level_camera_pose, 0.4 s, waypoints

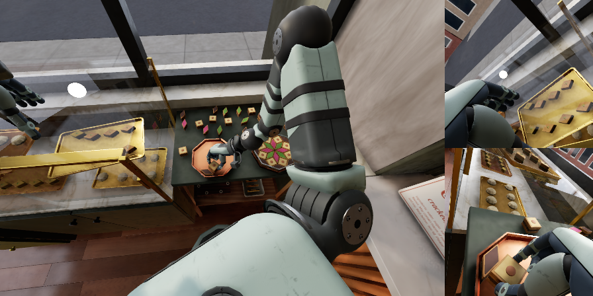R -31 570 276, -21 93 -31, -84 -1 54, 18, tips 13 18 104, 13 61 106, 5 37 58, -9 34 51. L -352 223 209, 0 100 0, 50 0 -87, 81, tips 13 10 103, 18 -89 104, 3 -89 105, -11 -90 102. Base. Head -30 58. Camera 616, 0 85 53, 100 0 0
R492643319479593469416499554018t500500500i500500500m500500500r500500500 L412556302500600500550500413081t500500500i500500500m500500500r500500500 B500500500 E500500

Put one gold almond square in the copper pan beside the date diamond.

R493647319479593469416500555004t501505499i501495499m500500501 B500499500 E500497
